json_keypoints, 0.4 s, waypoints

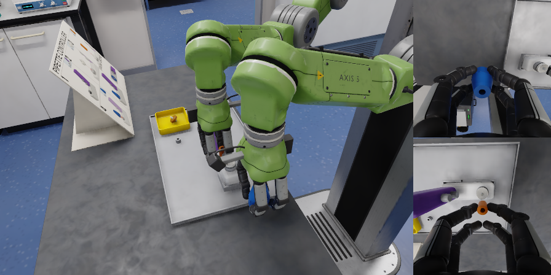R 500 57 111, 0 0 -100, 0 100 0, 14, tips 18 -14 147, 18 16 146, -18 8 144, -18 -8 144. L 467 229 135, 0 0 -100, 0 -100 0, 17, tips 19 16 146, 18 -17 146, -18 -15 146, -18 15 146. Base. Camera 622 532 570, -16 -75 -65, -96 27 -7
{"right": {"points": [499.9, 57.4, 230.7, 500.2, 40.5, 110.7, 500.2, 74.0, 110.7], "thumb": [18.4, -13.5, 146.9], "index": [18.4, 16.0, 146.4], "middle": [-18.4, 8.3, 143.9], "ring": [-18.4, -8.0, 143.9]}, "left": {"points": [467.2, 229.1, 255.2, 466.9, 210.9, 135.2, 466.8, 247.6, 135.2], "thumb": [18.7, 16.0, 145.8], "index": [18.4, -16.7, 145.6], "middle": [-18.4, -15.3, 145.6], "ring": [-18.4, 15.2, 145.6]}, "base": [0.0, 0.0, 0.000]}

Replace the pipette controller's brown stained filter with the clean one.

{"right": {"points": [482.8, 57.2, 214.4, 482.6, 46.9, 94.4, 482.6, 67.3, 94.4], "thumb": [18.4, -7.6, 144.8], "index": [18.4, 7.4, 143.7], "middle": [-18.4, 8.7, 144.1], "ring": [-18.4, -8.4, 144.2]}, "left": {"points": [467.2, 228.8, 255.1, 466.8, 218.5, 135.1, 466.8, 239.7, 135.2], "thumb": [17.6, 8.7, 142.4], "index": [20.4, -4.6, 140.8], "middle": [-16.4, -6.2, 142.6], "ring": [-16.4, 5.2, 141.6]}, "base": [0.2, 0.0, 0.000]}
